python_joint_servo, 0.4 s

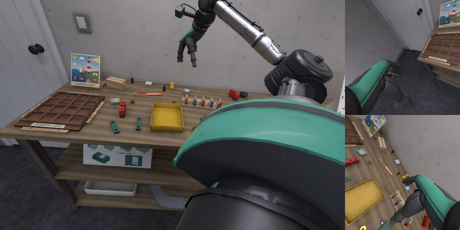R joints 64 103 -36 84 84 -85 14, 371 -650 275, -15 2 -99, 85 -51 -14, 96, tips 15 -12 123, 23 106 124, 6 106 125, -10 40 67, -21 39 60. L joints 109 15 -70 77 63 -97 56, 577 -1 328, 0 0 -100, -100 0 0, 96, tips 15 12 123, 23 -106 124, 6 -106 125, -10 -40 66, -21 -39 60. Torso joints 251. Base. Head -58 34. Camera 99 -75 458, 38 -70 -60, -84 -53 10
right.servo_j([1.118, 1.789, -0.626, 1.463, 1.468, -1.486, 0.241])
right.gripper.move(0.096)
right.move_thumb(0.015, -0.012, 0.123)
right.move_index(0.023, 0.106, 0.124)
right.move_middle(0.006, 0.106, 0.125)
right.move_ring(-0.010, 0.040, 0.067)
right.move_little(-0.021, 0.039, 0.060)
left.servo_j([1.896, 0.265, -1.213, 1.350, 1.103, -1.690, 0.981])
left.gripper.move(0.096)
left.move_thumb(0.015, 0.012, 0.123)
left.move_index(0.023, -0.106, 0.124)
left.move_middle(0.006, -0.106, 0.125)
left.move_ring(-0.010, -0.040, 0.066)
left.move_little(-0.021, -0.039, 0.060)
torso.move(0.251)
base.move(0.000, 0.000, 0.000)
head.move(-1.006, 0.588)

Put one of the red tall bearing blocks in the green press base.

right.servo_j([1.029, 1.529, -0.618, 1.618, 1.195, -1.309, 0.848])
right.move_middle(0.005, 0.106, 0.125)
left.servo_j([1.898, 0.264, -1.212, 1.349, 1.105, -1.692, 0.980])
left.move_middle(0.005, -0.106, 0.125)
torso.move(0.250)
